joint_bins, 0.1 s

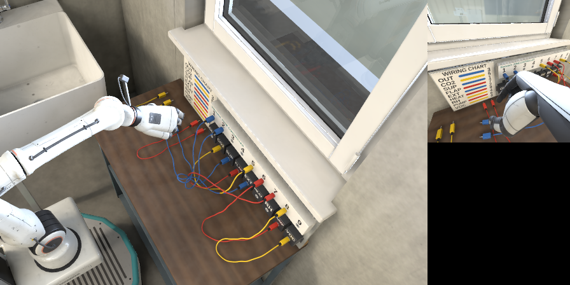R joints -11 -18 114 -31 43 64, 606 104 177, 39 43 -81, 75 -66 2, 24, tips 21 35 176, 22 99 178, 9 62 106, -14 57 94, -30 55 85. Torso joints 179. Base. Camera 226 -631 1248, 35 43 -83, 83 -56 7

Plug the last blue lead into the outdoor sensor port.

132 132 134 145 114 114 46 128 128 128 128 128 128 128 128 128 128 128 128 128 128 128 128 128 128 128
